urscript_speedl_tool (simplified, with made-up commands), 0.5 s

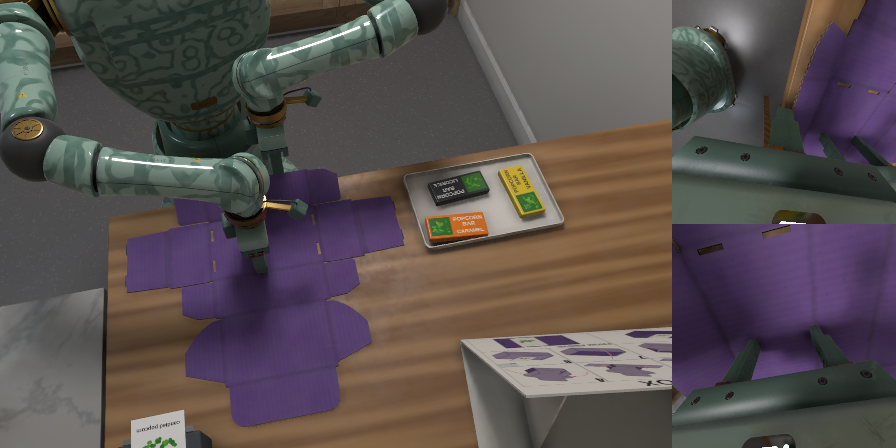R -157 861 459, 0 100 0, 21 0 -98, 71. L -127 824 616, 3 99 -15, 20 -15 -97, 0. Base. Camera 876, -1 86 51, 100 2 0

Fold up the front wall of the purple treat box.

right: speedl(in_tool([0.000, 0.000, 0.000, 0.00, 0.00, 0.00]), a=5)
right: rq_move(88)
left: speedl(in_tool([-0.003, 0.007, -0.016, -0.31, -0.22, 0.01]), a=5)
left: rq_move(162)
set_base([0.000, 0.000, 0.000])
